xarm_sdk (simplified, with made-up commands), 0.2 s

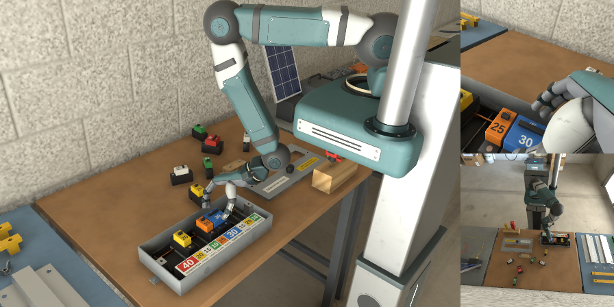R 344 214 886, 0 46 -89, 100 0 0, 57, tips 15 11 124, 21 82 125, 4 83 125. Base. Camera -295 839 1588, 59 -63 -50, -72 -69 2
arm.set_servo_cartesian([344.5, 214.0, 886.2, 179.9, -27.5, 90.1])
arm.set_gripper_position(502)
arm.move_thumb(14.9, 10.7, 123.9)
arm.move_index(21.3, 82.1, 125.1)
arm.move_middle(3.7, 82.6, 125.2)
base.move(0.0, 0.0, 0.0)

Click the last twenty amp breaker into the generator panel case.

arm.set_servo_cartesian([367.6, 202.9, 907.3, 180.0, -25.8, 88.3])
arm.set_gripper_position(509)
arm.move_thumb(15.0, 10.8, 123.9)
arm.move_index(21.3, 82.5, 125.1)
arm.move_middle(3.6, 83.4, 125.2)
